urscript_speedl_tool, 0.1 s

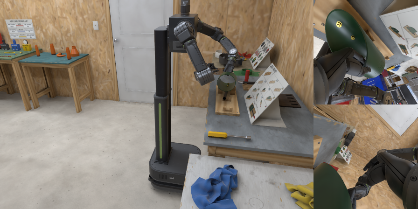R 448 540 1716, 98 7 18, -16 -21 96, 10, tips 12 23 105, 13 55 105, 5 37 63, -8 34 56, -18 33 50. L 522 531 1608, -32 -2 -95, 20 -98 -5, 0, tips 13 -36 104, 17 -45 105, 3 -45 106, -10 -49 101, -23 -56 91. Base. Camera 1595, -1 43 90, 100 3 0

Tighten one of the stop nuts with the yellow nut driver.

speedl(in_tool([0.000, 0.000, 0.000, 0.00, 0.00, 0.00]), a=5) # right
rq_move(222) # right
set_thumb([0.000, 0.000, 0.000]) # right
set_index([0.000, 0.000, 0.000]) # right
set_middle([0.000, 0.000, 0.000]) # right
set_ring([0.000, 0.000, 0.000]) # right
set_little([0.000, 0.000, 0.000]) # right
speedl(in_tool([0.009, 0.000, 0.001, -0.04, 0.10, -0.15]), a=5) # left
rq_move(255) # left
set_thumb([0.000, 0.000, 0.000]) # left
set_index([0.000, 0.000, 0.000]) # left
set_middle([0.000, 0.000, 0.000]) # left
set_ring([0.000, 0.000, 0.000]) # left
set_little([0.000, 0.000, 0.000]) # left
set_base([0.000, 0.000, 0.00])
